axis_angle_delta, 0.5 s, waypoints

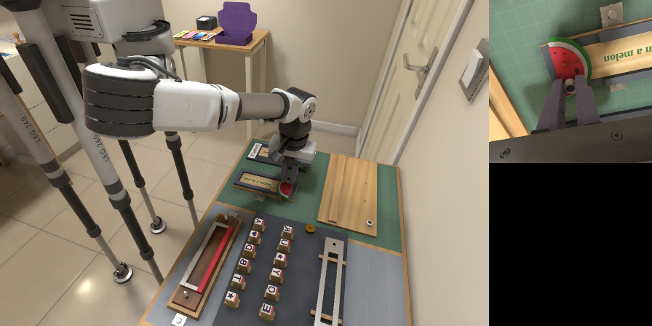R 616 -8 47, 0 0 -100, -100 1 0, 13. Base. Camera 699 -534 563, -28 70 -66, 93 35 -3

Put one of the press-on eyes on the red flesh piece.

position: 0.0 0.0 -0.5; gripper: 2.8
base: 0.0 0.0 0.0
